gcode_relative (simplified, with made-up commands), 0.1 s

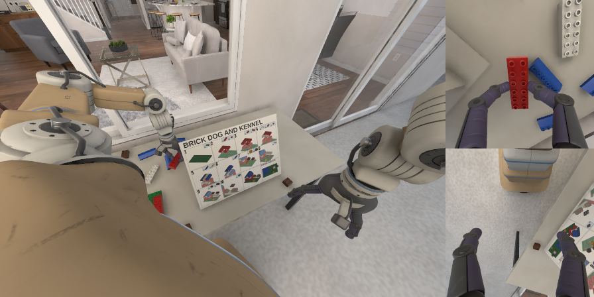R 344 -40 243, 0 0 -100, 0 100 0, 126, tips 0 -74 146, 0 74 147. L 260 522 67, 0 0 -100, -40 91 0, 25, tips 0 19 145, 0 -22 146. Base. Head 42 48. Camera 81 56 639, 49 44 -75, 67 -74 0

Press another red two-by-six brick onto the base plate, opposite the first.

T1 G91 G1 X-1.2 Y0.1 Z0.4
T2 G91 G1 X-0.7 Y0.3 Z0.0 A0.0 B0.0 C0.0 S9.6
M100 (base) -26.9 7.0 0.6
